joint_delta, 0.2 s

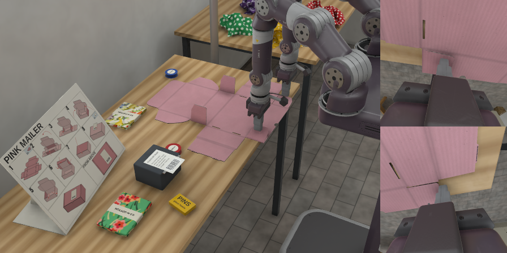R joints 3 50 27 106 6 -2 -9, 370 -204 13, 1 0 -100, 0 -100 0, 0. L joints -21 55 13 111 12 0 10, 368 72 23, 1 0 -100, 1 -100 0, 0. Torso joints 778. Base. Camera -181 1364 1076, 44 -67 -60, -85 -52 -5

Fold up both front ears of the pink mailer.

R496499500499501504502500 L499512497491500502501500 T499 B500500500
